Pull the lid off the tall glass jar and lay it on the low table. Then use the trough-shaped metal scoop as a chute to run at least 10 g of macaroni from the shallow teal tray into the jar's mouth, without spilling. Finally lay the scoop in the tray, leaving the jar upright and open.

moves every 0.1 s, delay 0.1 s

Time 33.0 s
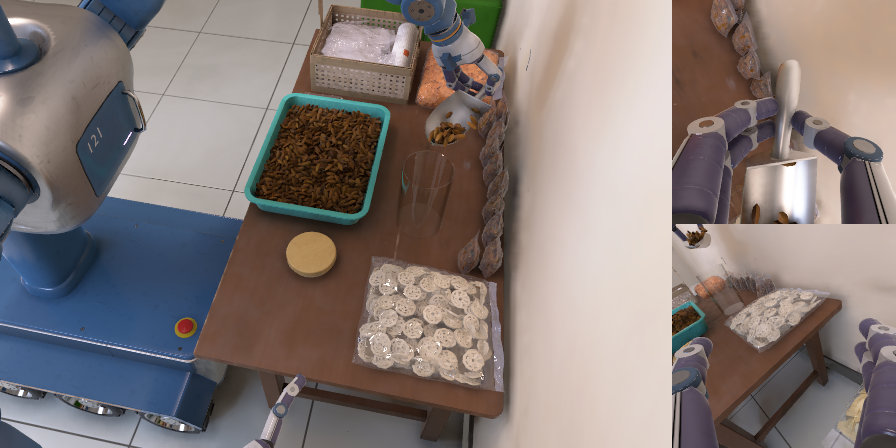C553 R497701311572523565560526424126t500425646i512574647m488574647e406620287 L568672460557582501571452448010t500514645i512487646m488487646e458589469

R497520500e517525507 L498521501e512536495
R497516500e514522506 L498516501e511533495
R498509499e510517505 L497509501e509529495
R498501499
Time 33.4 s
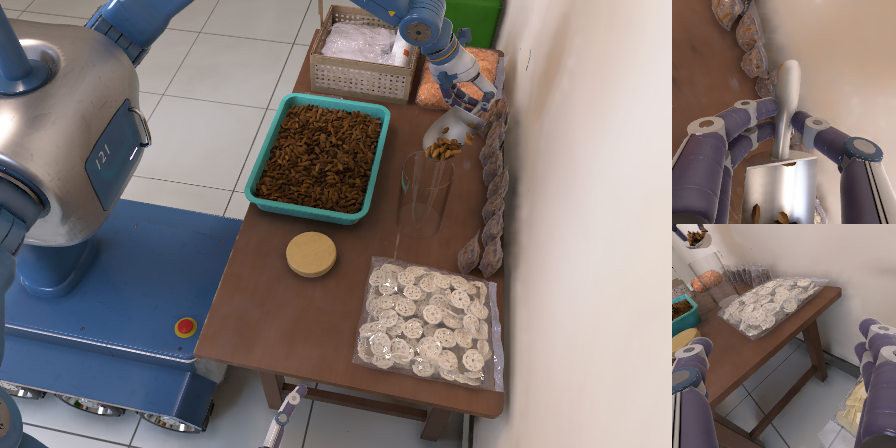C553 R497710311572523565560526424126t500425646i512574647m488574647e407629287 L568681461557582502571452448010t500514645i512487646m488487646e458598469

hold
hold
hold
L498499500
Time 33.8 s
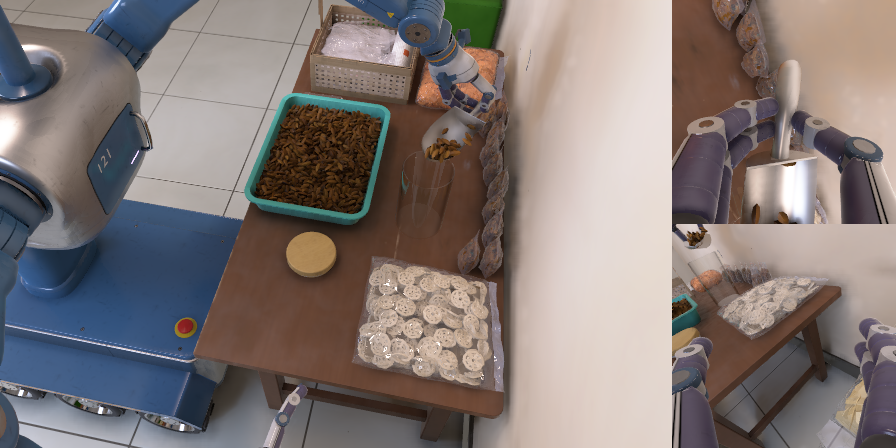C553 R497710311572523565560526424126t500425646i512574647m488574647e406631286 L568681461557582502570452448010t500514645i512487646m488487646e458600470

L498497500501500499500
L498495501503500498500
L498493501507500496500
L498489500512501494500
